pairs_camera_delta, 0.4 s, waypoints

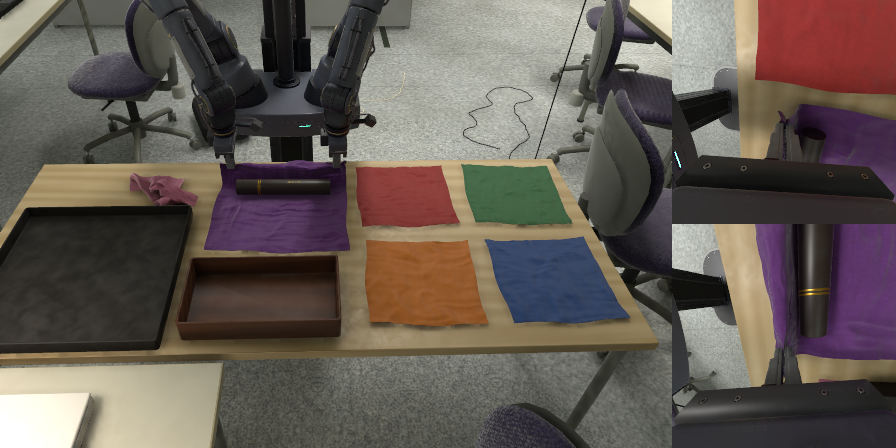R -292 -168 1455, -1 61 79, 3 79 -61, 2. L 1 -172 1464, -2 61 79, 4 79 -61, 2. Base. Camera 927, 1 -74 -67

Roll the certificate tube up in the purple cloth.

R: position x=+2 y=+25 z=-37 rotation rx=+12.6 ry=-0.1 rz=+0.3 grip=+1 | L: position x=+1 y=+25 z=-36 rotation rx=+12.5 ry=-0.2 rz=+0.4 grip=+3 | base forward=+0 left=+0 turn_left=+0.0
